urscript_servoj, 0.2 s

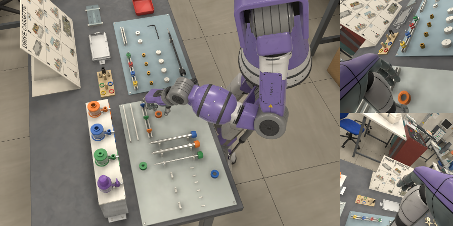R joints 120 24 -78 123 -100 102 -84, 355 3 480, 0 0 -100, 100 0 0, 96, tips 15 -12 123, 21 106 124, 4 106 125, -13 107 122. L joints -8 22 -9 117 24 -59 -9, 318 168 40, 0 0 -100, -91 42 0, 49, tips 15 -15 125, 24 -78 125, 6 -79 125, -10 -40 66. Torso joints 532. Base. Camera 191 943 1141, 6 -57 -82, -99 -11 0
servoj([2.0880, 0.4260, -1.3573, 2.1490, -1.7432, 1.7887, -1.4666]) # right
rq_move(0) # right
set_thumb([0.015, -0.012, 0.123]) # right
set_index([0.021, 0.106, 0.124]) # right
set_middle([0.004, 0.106, 0.125]) # right
set_ring([-0.013, 0.107, 0.122]) # right
servoj([-0.1461, 0.3837, -0.1534, 2.0506, 0.4105, -1.0247, -0.1561]) # left
rq_move(124) # left
set_thumb([0.015, -0.015, 0.125]) # left
set_index([0.024, -0.078, 0.125]) # left
set_middle([0.006, -0.079, 0.125]) # left
set_ring([-0.010, -0.040, 0.066]) # left
set_torso([0.532])
set_base([0.000, 0.000, 0.0000])

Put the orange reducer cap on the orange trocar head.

servoj([-0.1443, 0.3822, -0.1564, 2.0380, 0.4109, -1.0153, -0.1609]) # left
rq_move(129) # left
set_thumb([0.015, -0.017, 0.125]) # left
set_index([0.024, -0.077, 0.125]) # left
set_middle([0.006, -0.078, 0.125]) # left
